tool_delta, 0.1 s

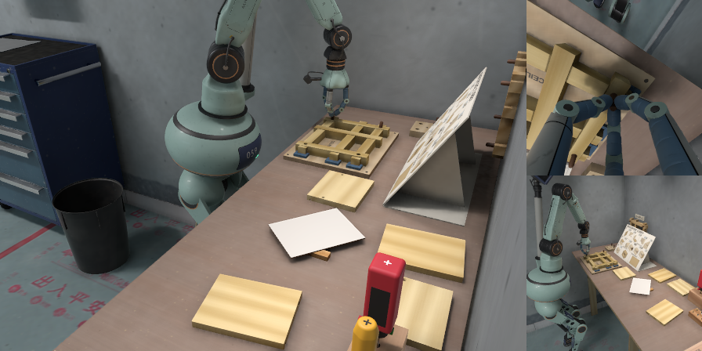R 225 551 1431, 0 100 0, 48 0 88, 4, tips 0 -11 145, 8 4 145, -9 5 146. Base. Camera 620, -1 48 87, 100 2 0

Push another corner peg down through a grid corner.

R501500519500501500514t500521487i474485479m527484478 B500500500
